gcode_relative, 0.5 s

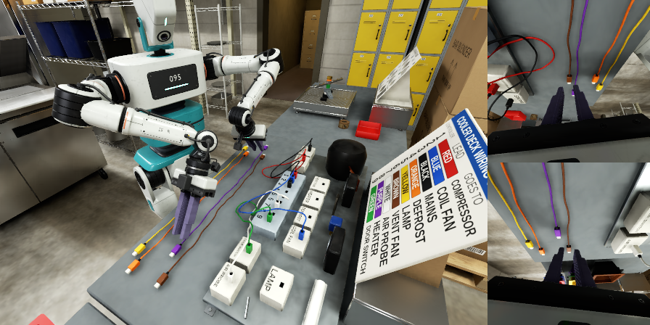R 534 -280 90, 18 -57 -80, 98 14 13, 23. L 377 209 87, -19 58 -79, -89 -44 -11, 23. Base. Camera 971 -449 599, -60 58 -55, 71 71 -3

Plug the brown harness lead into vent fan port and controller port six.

T1 G91 G1 X12.7 Y-42.7 Z-30.1 A-8.5 B5.4 C6.9 S23.3
T2 G91 G1 X-1.8 Y5.2 Z-26.0 A3.9 B8.9 C-6.4 S22.7
